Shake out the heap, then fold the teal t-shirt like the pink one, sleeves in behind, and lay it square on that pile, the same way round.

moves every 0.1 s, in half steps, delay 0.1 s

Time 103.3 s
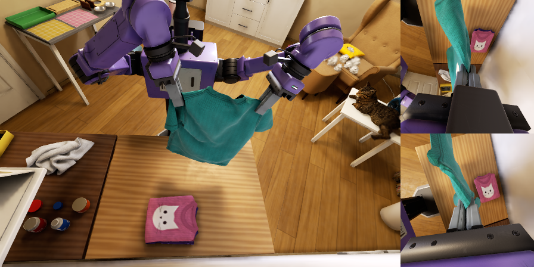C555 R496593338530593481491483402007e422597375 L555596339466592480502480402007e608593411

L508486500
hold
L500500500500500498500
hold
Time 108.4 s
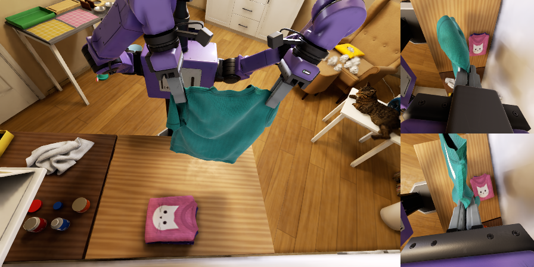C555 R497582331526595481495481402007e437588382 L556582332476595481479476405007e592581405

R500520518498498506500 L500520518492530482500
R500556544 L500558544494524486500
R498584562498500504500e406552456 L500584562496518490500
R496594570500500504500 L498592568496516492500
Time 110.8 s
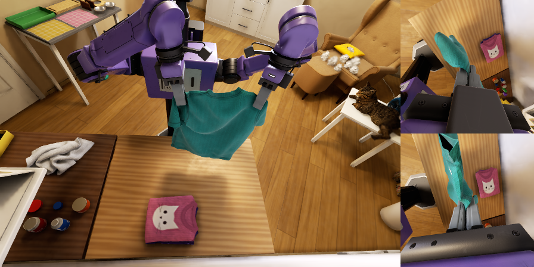C555 R497599345520596479498479402007e421596376 L556599346488597479445476420007e607591413

R502464458 L500464458
R502472468 L500470466
R500484484
hold
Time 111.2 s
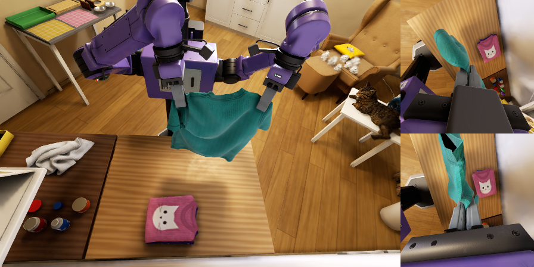C555 R497594338520596480498480402007e426593378 L556594339488597480445476420007e601586409

hold
hold
hold
hold
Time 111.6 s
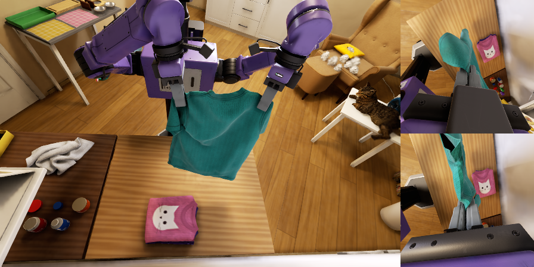C555 R497593338520596479498479402007e426593378 L556593339488597479445476420007e601586409

hold
hold
hold
hold
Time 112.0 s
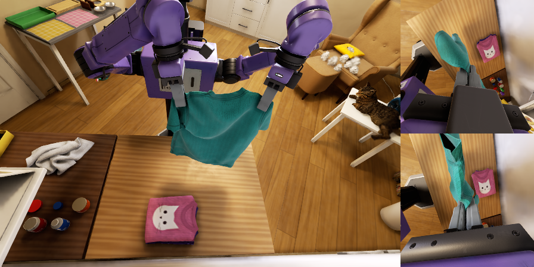C555 R497593338520596479498479402007e426593378 L556593339488597479445476420007e601586409

hold
hold
hold
hold
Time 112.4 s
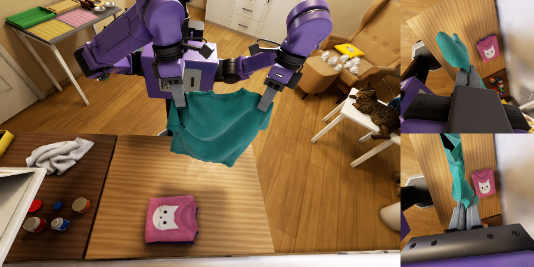C555 R497593338520596479498479402007e426593378 L556593339488597479445476420007e601586409

hold
hold
hold
hold
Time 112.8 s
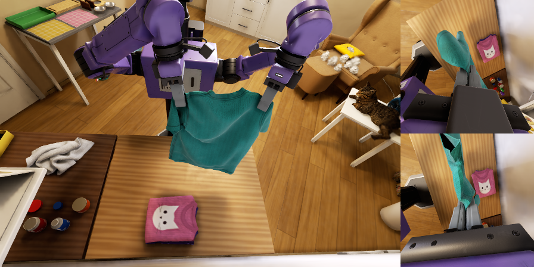C555 R497593338520596479498479402007e426593378 L556593339488597479445476420007e601586409

hold
hold
hold
hold
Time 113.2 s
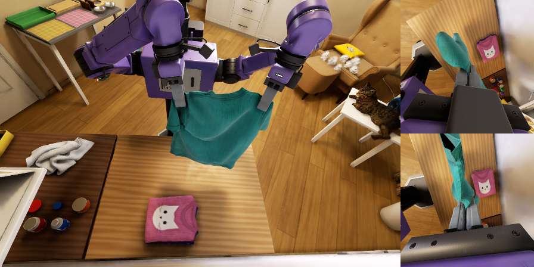C555 R497593338520596479498479402007e426593378 L556593339488597479445476420007e601586409

hold
hold
hold
hold
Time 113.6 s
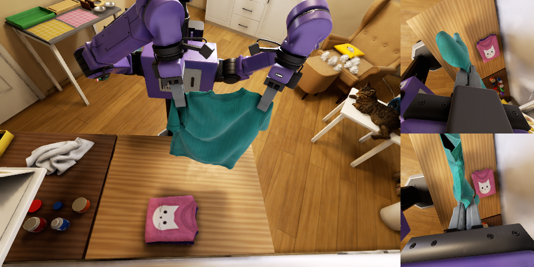C555 R497593338520596479498479402007e426593378 L556593339488597479445476420007e601586409

hold
hold
hold
hold
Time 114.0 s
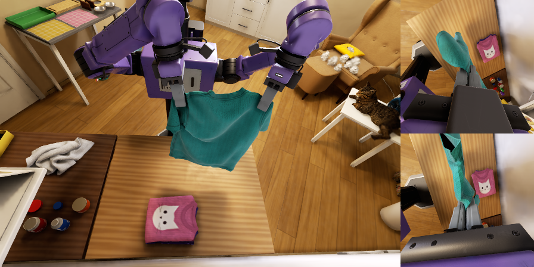C555 R497593338520596479498479402007e426593378 L556593339488597479445476420007e601586409

hold
hold
hold
hold
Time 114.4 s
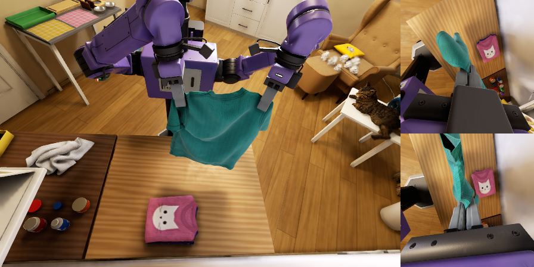C555 R497593338520596479498479402007e426593378 L556593339488597479445476420007e601586409

hold
hold
hold
hold
hold
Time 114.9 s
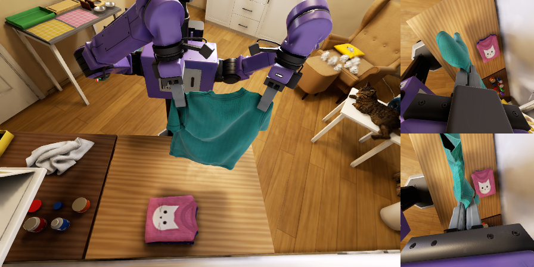C555 R497593338520596479498479402007e426593378 L556593339488597479445476420007e601586409

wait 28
R500500500
L500500500
Re498502490 Le508498498
R500500500e494500486 Le512494498
Re490496484 L500500500e516488498
R500502500e486492484 Le518486500
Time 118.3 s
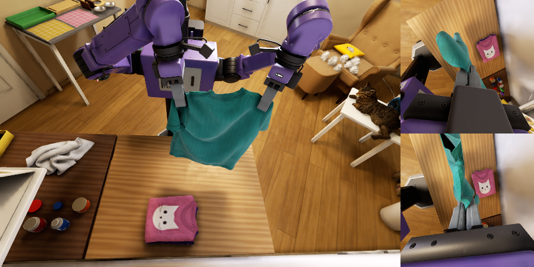C555 R497593338520596479498479402007e426593377 L556593339488597479445476420007e601586409

Re484490484 Le520484500
Re482488484 Le520480500
Re482488482 Le522478502
Re482486482 Le522476502
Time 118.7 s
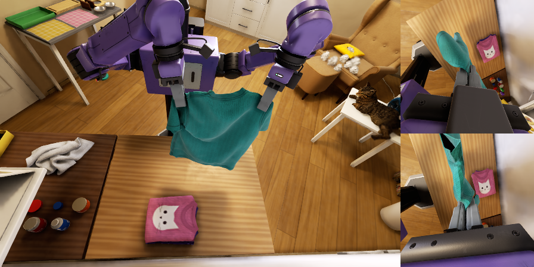C555 R497593338520596479498479402007e424592374 L556593339488597479445476420007e605583409

Re482486482 Le522476502
Re484484484 Le522476502
Re484486486 Le520474502
Re486486486 Le520474502
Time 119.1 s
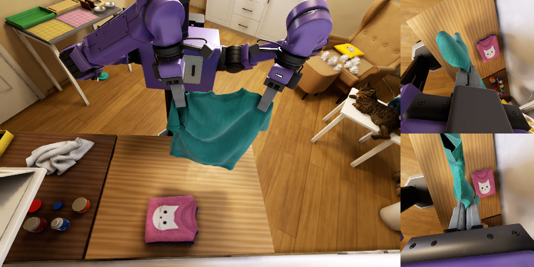C555 R497593338520596479498479402007e421589371 L556594339488597479445476420007e608579409

Re486486488 Le518474502
Re488486488 Le518474502
Re488486490 Le516474502
Re490486492 Le514476502
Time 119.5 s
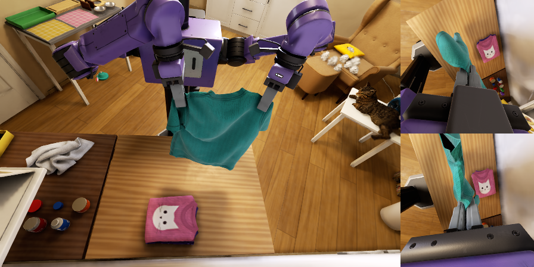C555 R497593338520596479498479402007e418586369 L556594339488597479445476420007e612573409

Re492488494 Le510478502
R500498500e494490496 L500498500e508482502
Re496492496 Le506486502
hold
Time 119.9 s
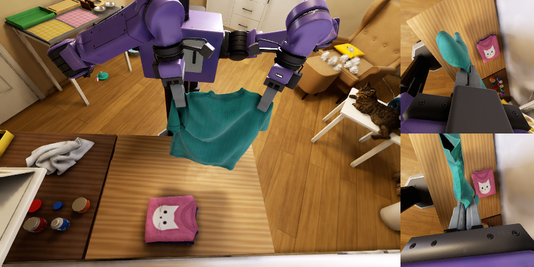C555 R497593338520596479498479402007e417585368 L556594339488597479445476420007e613571410

Re498496498 Le504494500
hold
hold
hold
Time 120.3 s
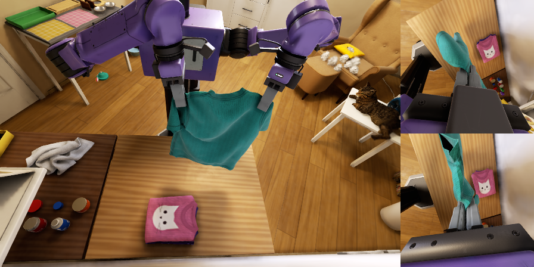C555 R497593338520596479498479402007e416584368 L556593339488597479445476420007e614569410

hold
hold
hold
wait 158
B502500505
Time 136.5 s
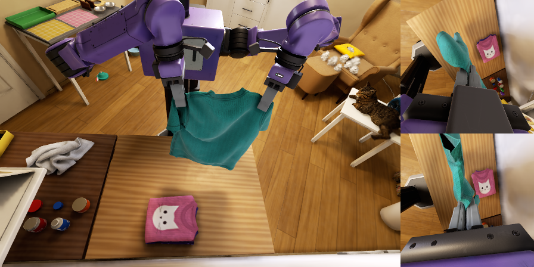C555 R497593338520596479498479402007e416584368 L556593339488597479445476420007e614569410

B507500518
L502500500 B515500538
B522501555
R506502494 L508502496 B526501565
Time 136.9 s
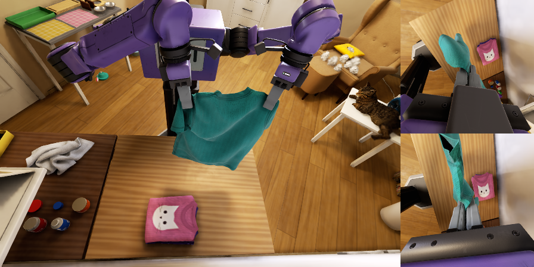C555 R504593335522596480504479402007e420584362 L563593340490597478450476417007e616569412

R508502497 B526502566
B523501558
R499498506500498500500 B517501543
B509500522
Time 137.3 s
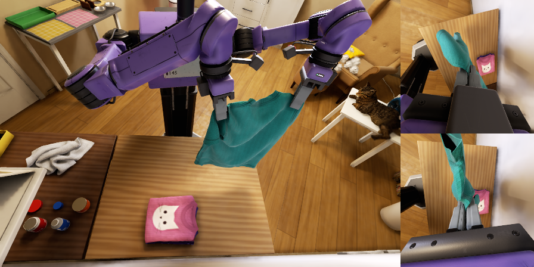C555 R528594328524596485522480405007e442584338 L585594344493597477467476409007e623570427

R491498504
R491498502 L492498500
R494498500
hold
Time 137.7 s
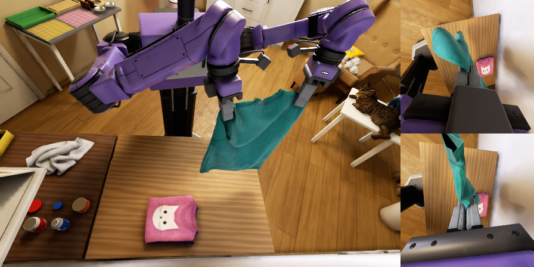C555 R528593329525596486524480405007e443584336 L585593345494597477468476408007e623569428

hold
hold
hold
hold
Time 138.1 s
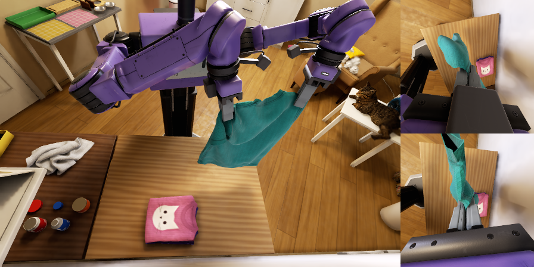C555 R528593328525596486524480405007e443584336 L586594344494597477468476408007e623569428

hold
hold
hold
hold
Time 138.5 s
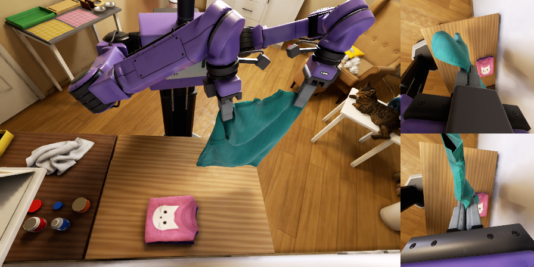C555 R528593328525596486524480405007e443584336 L585593344494597477468476408007e623569428

hold
hold
hold
hold
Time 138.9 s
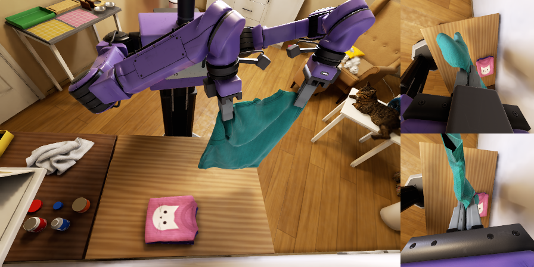C555 R528593328525596486524480405007e443584336 L585593344494597477468476408007e623569428

hold
hold
hold
hold
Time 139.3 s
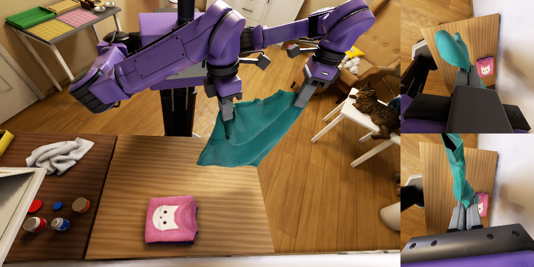C555 R528593328525596486524480405007e443584336 L586593344494597477468476408007e623569428

hold
hold
hold
hold
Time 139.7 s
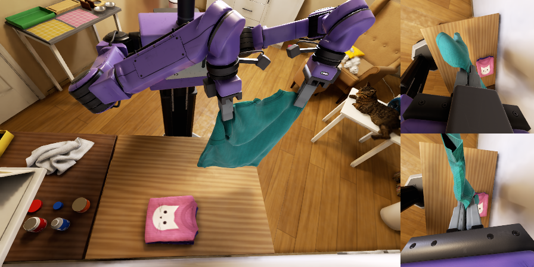C555 R528593328525596486524480405007e443584336 L585593344494597477468476408007e623569428

hold
hold
hold
hold
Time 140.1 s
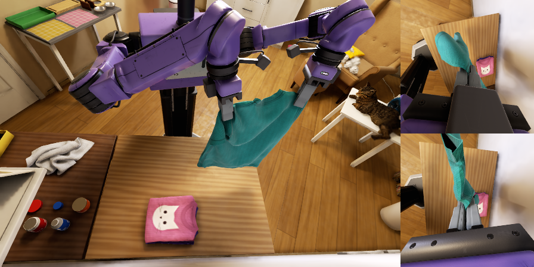C555 R528593328525596486524480405007e443584336 L585593344494597477468476408007e623569428

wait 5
R501504490500502500500 L501504488
R501508480499506498500 L503508474500498500500
R504514462499510498500 L507514452500496500500
R505518450497514495500 L509516436500494500500
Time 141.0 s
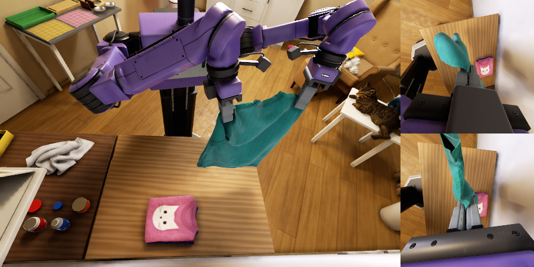C555 R528594327525596485522479405007e443585336 L586594342494597477468476408007e623569427

R507520442497516495500 L509520426499492498500
R508520440497516495500 L510520424498492499500
R508520440497518495500e511528497 L510522424498492499500e481496445
R507520442497518495500 L510520424498492499500e480500443
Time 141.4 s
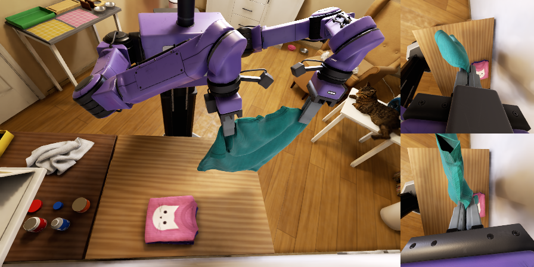C555 R530597317526595482513478403007e444588336 L587597330495597477472477407007e620566419

R507522442495518495500 L510520424e479502441
R508520440495516495500 L510520422499492498500
R506520439495516495500 L510520424498492499500
R506520439497516495500 L510520424496492499500
